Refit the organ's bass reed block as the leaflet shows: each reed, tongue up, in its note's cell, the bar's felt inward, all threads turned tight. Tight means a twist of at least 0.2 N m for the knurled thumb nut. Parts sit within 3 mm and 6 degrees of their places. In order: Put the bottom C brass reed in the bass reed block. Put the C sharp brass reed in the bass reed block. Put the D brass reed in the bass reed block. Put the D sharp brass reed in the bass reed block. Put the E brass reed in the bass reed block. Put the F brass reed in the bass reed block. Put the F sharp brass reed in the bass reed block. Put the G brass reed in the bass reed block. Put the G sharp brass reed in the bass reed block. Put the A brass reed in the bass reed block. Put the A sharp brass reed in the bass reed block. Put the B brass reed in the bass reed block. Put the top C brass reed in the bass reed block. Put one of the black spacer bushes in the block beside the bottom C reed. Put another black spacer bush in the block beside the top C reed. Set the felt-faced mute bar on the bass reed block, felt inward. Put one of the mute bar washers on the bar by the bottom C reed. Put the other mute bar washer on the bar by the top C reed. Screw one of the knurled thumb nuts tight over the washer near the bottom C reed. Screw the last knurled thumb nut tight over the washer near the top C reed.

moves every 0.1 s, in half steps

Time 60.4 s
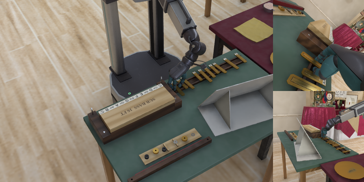C545 R531825580492600495412491453022t515530622i524565623m506569624r492532578l482532570e549769620

Rt500501500i500496499m500497499
Rt500504500i500493498m500494499
Ri500494499m500493499
Rt500499501i500502501
Rt500499500i500504501m500495500
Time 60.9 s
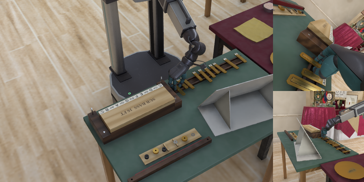C545 R531825580493600496412491453016t515531622i524563623m506562623r492532578l482532570e548769620

Rt500505498i499500500m500498499r500499499
Rt501512496i499496499m500496498r500499496l501499497
Rt501517494i499492498m500494496
R500498500t501514495r500499496l502499496
R500484500m500492497r500499496l502500496
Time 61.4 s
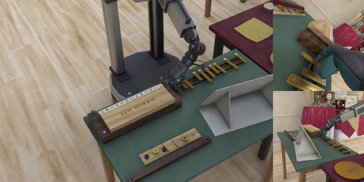C545 R531825581493600496412491453013t516534621i524562623m506562622r492531575l483531566e548769621

R499468498r500499496l502500496
R497454499r500499496l501499496
R494444500m499492497r500499496l501499496
R485436506
R472432511502500499500r500499496l500500497
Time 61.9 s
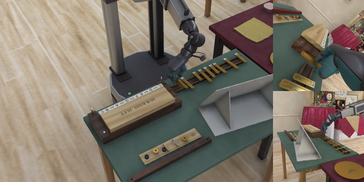C545 R529810582493600496412492453013t516533621i524562623m506562623r492529570l484530560e547758622

R459432516503498497500
R450438519r500499496l500500498
R446452516501500497500
R445468512r500500497l500501499
R439484508502500499500
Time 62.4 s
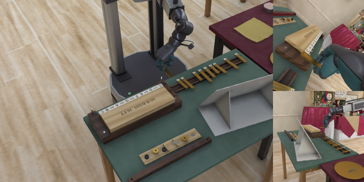C545 R514797586496600497412495452013t516533621i524562623m506561623r492528566l483531557e534744627

R433496504501500497500
R423510499501500497500r500501497
R413522497501500497500
R407530492501500497500
R407534491501500497500
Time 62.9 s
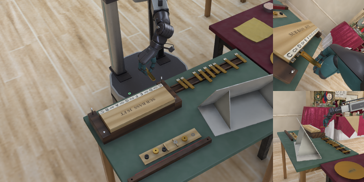C545 R491802586499600499412499452013t516533621i524562623m506561623r492529564l483531557e514746627

R418534488502498499500
R437532486502498499500
R457528482
R477524479
R492520479
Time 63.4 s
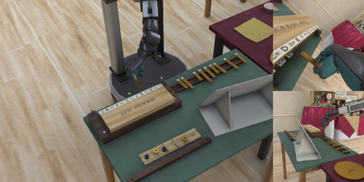C545 R478810581500600500413500451013t516533621i524562623m506561623r492529564l483531557e501753623

R503516480
R508512482
R509508484
R507504489
hold
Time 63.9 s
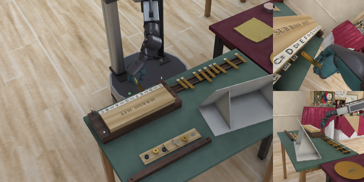C545 R480812578500600500413500451013t516533621i524562623m506561623r492529564l483531557e502755618

R502502499
hold
hold
Rt500513496
hold
hold
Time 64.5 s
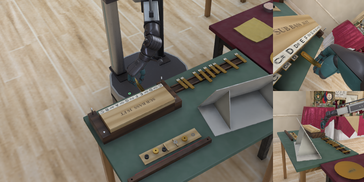C545 R480812578500600500413500451013t515533621i524562623m506561623r492529564l483531557e502756619

R501498497
R502498495499500503500
R504500494498500505500
R506500493494498507500
R507498491496498506500
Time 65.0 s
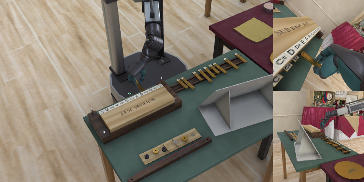C545 R480812576497600497413496451013t515533622i524562623m506561623r492529564l483531557e504756619

R507498489
R505500490
R505500490
R507500489
R507500489
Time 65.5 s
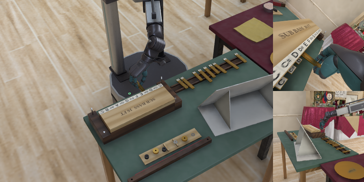C545 R482812574495600497413494450013t515533622i524562623m506561623r492529564l483531557e506757616

R505500490498500501500
R505500490
R507500489
R507500489
R505500490
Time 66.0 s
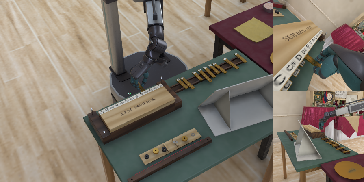C545 R483812571495600496413494450013t515533622i524562623m506561623r492529564l483531557e507757614

R505500490
R507500489
R507500489
R507500489
R507500489
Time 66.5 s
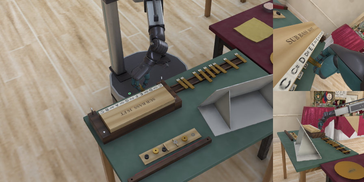C545 R485812569495600496413494450013t515533622i524562623m506561623r492529564l483531557e508757611

R503500492
hold
hold
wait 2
Rt500507498i500497499m500496498r500500499
R501500497t500499500i500499500m500499500r500500499
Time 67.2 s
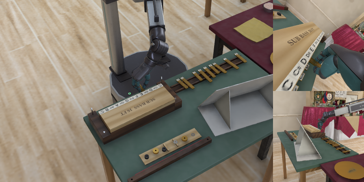C545 R485812568495600496413494450014t515533622i524562623m506561623r493529564l483531557e508757610

Ri500501500m500501500r499500500
Rm500501500r499500500
Rt500500499i500502500m500501500r500500499
Rt500499500m500501500r500500499
Rt500496500i500504500m500504500
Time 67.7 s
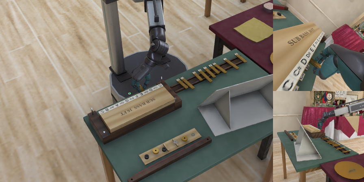C545 R485812567495600496413494450017t515531622i524564623m506563623r492529564l483531557e508757610

Ri500503500
Ri500502500m500504500r500500503l500499504
Rr499501506l500500504
R496500506i500501500l500501507
R490500519r500499506l500501505
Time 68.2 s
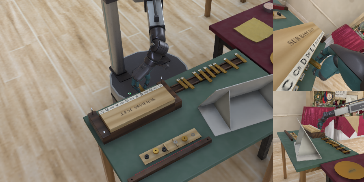C545 R485812568495600496413494450025t515527622i524567623m506568623r492530569l482531561e508757611

R483502534r500500506l500501508
R474502549r500500505
R467500549501502497500
R466500541503508497500r500501502l500501502
R469502520502514495500l500501502
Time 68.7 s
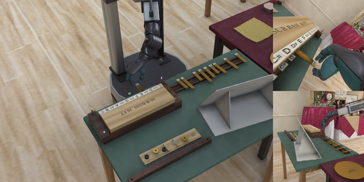C545 R478812579497600497412495452026t515527622i524568623m506568623r492530577l482532568e502756621

R473502502504518494500r500501501
R484502487504516494500
R497502480503510497500l500500501
R506500476
R513498473
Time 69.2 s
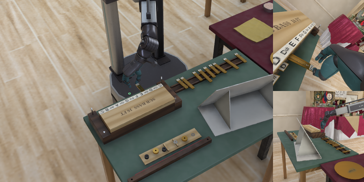C545 R474813577500600499407500462026t515527622i524568623m506568623r492531578l482532570e499756615

R516498470
R520498467
R522498462
R523498459
R520498462
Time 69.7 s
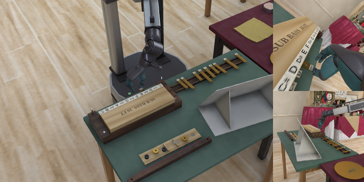C545 R480812568500600499407500462026t515527622i524568623m506568623r492531578l482532570e503756606

R516498470
R511500479
R509500484
R505500490
R503500497
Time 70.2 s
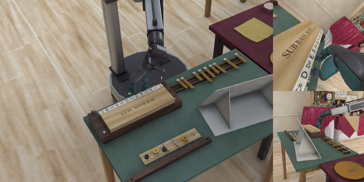C545 R482812562500600499407500462026t515527622i524568623m506568623r492531578l482532570e506756600

hold
hold
hold
R493494511t501503500i500498500m500497500
R487486522i500501500m500498499
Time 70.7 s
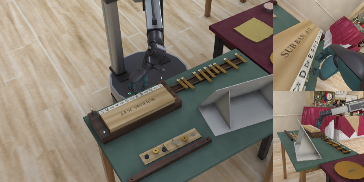C545 R482811564500600499407500462023t515529622i524567623m506567623r492531578l482532570e505755602

R487474527t501507499i499498500m500496499r500500498l501500499
R492466524t501512496i499495499m500494498r500499496l502499496
R504468526t500499500i500498500m500499500r499500500l500500501
R518474532t500499500i500501500l500500502
R537478542500498500500t499493502i501501500m500503501
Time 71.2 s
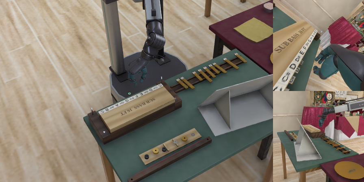C545 R483803572500600499407500462017t515533621i523566623m506564622r491531578l482532570e505749610

R555484550i500500501
R573492556502496499500
R584498558
R592504555502496499500
R596510551
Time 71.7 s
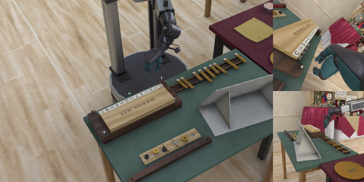C545 R504802588500600499409500459020t515530622i523565623m506565622r491531578l482532570e521746625

R597516547502496499500
R598520544502496499500
R599522541502496499500
R599522541502496499500
R599522541502496499500
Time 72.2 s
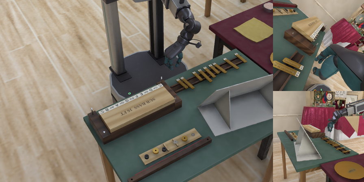C545 R531807600500600499410499456020t515530622i523565623m506565622r491531578l482532570e542750637

R598522540502496499500
R598522540502496499500
R597520540501496497500
R589518537501496497500
R578516530
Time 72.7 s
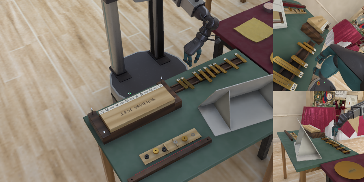C545 R556812611500600499412499453020t515530622i523565623m506565622r491531578l482532570e563755646

R555514522
R535508512
R517504504
R506502500
hold
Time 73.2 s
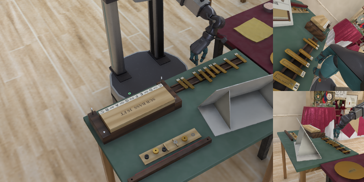C545 R563814614500600500412500453020t515530622i523565623m506565622r491531578l482532570e571756649

hold
hold
R503506490
R509514479
R514522465
R517526455
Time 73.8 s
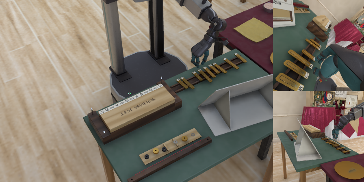C545 R565816610500600500412500453020t515530622i523565623m506565622r491531578l482532570e573759645

R520526452
R519526454
R512528470
R505526485
R500520496
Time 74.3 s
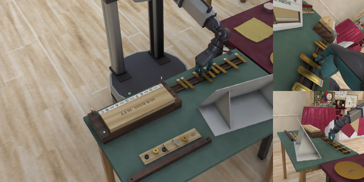C545 R569824601500600500412500453020t515530622i523565623m506565622r491531578l482532570e577765636

R500514500
R500508500
hold
hold
Rt500501500i500496499m500499500
Rt500505501i500493499m500496501
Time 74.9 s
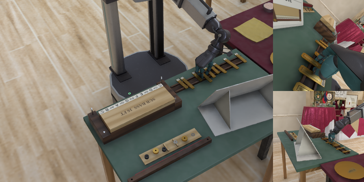C545 R569826601500600500412500453020t515530622i523564623m506565622r491531578l482532570e577767636

Rt500505500m500496500
Rt501500500i500502500m500495500
Rt500503499i500501500m500499499
Rt501509497i499497499m500497498r500500498l501500499
Rt501515495i499494498m500494497r501499496l502500497
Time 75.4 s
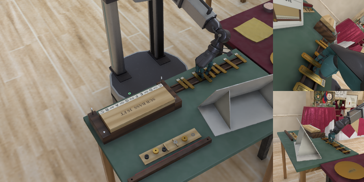C545 R569826601500600500412500453015t515532622i523562623m507562623r491531578l482532570e577767636

Rt501516494i499492498m499492497l502499496
R499498498r500499496l502499496
R499484498r500499496l501499496
R499470498r500499496l501499496
R497460499r500499496l501500496
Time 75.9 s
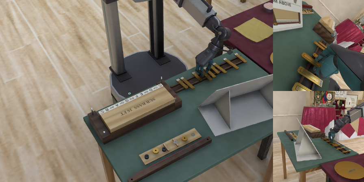C545 R569821601501600500412500453013t515533622i524562623m506562623r492529572l483530563e577764636

R495456498r500499496l501500496
R485458495r500499496
R472462494t501514495r500499496l500500497
R453462488r500499496
R434462484501498502500
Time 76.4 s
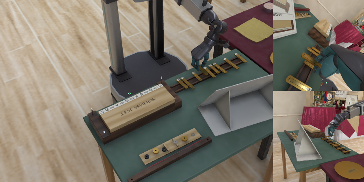C545 R561810599501600500412501452013t515533622i524562623m506562623r492528567l483530558e571754636

R418462480
R408462477m500492497r500501498l500501499
R404468479
R402472479
R402472477r500501498
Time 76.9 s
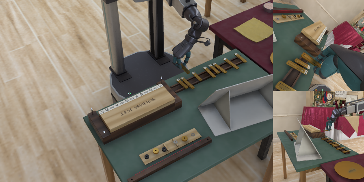C545 R535801594500600500412500452013t515533622i524562623m506562623r492528565l483531556e550746633

R402474477
R400482478
R400490478
R400498478
R399508476
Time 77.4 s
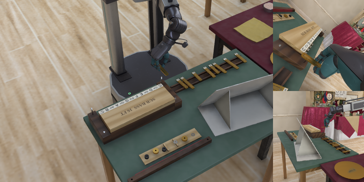C545 R508797588500600501412500452013t515533622i524561623m506562623r492529564l483531556e527743629

R400516478
R402522477
R403528477500498500500
R407532475
R420532475
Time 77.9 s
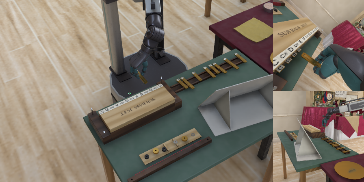C545 R481804582501600501413501451013t515533622i524562623m506562623r492529564l483531556e505748623

R437530475
R457526476
R474522476
R491518478
R505514479
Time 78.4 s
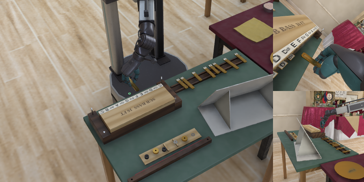C545 R473810576500600501413501451013t515533622i524561623m506562623r492529564l483531556e496753617

R508512482
R508510486
R505506492
hold
R501500497
hold
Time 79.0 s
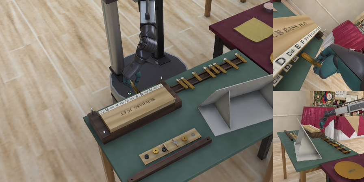C545 R474812573500600500413500451013t515533622i524561623m506562623r492529564l483531556e497755614

R502500499
hold
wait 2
R501500497498500501500
R502500495496502501500
R503500492
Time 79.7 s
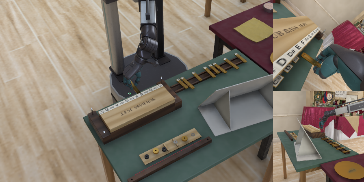C545 R475812573500600499412499452013t515533622i524561623m506562623r492529564l483531556e498756614

R505500490498502501500
R505500490498500501500
R507500489498500501500
R507500489
R507500489
